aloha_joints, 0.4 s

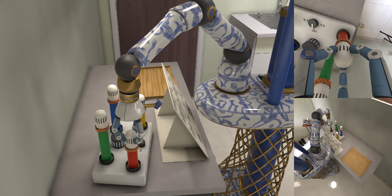R joints -37 45 0 70 -1 64 -29, 519 348 993, 2 0 -100, 39 92 1, 32, tips 0 -23 145, 20 12 145, -22 13 145. Torso joints 576. Base. Camera 494 1039 1552, -4 -86 -51, -100 6 -3
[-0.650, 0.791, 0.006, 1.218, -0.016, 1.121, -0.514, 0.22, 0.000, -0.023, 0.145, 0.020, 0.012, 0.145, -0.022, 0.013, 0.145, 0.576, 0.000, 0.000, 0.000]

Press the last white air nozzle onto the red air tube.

[-0.665, 0.784, -0.021, 1.212, 0.006, 1.137, -0.527, 0.12, 0.000, 0.001, 0.132, -0.011, -0.006, 0.124, 0.009, -0.005, 0.125, 0.576, 0.000, 0.000, 0.000]
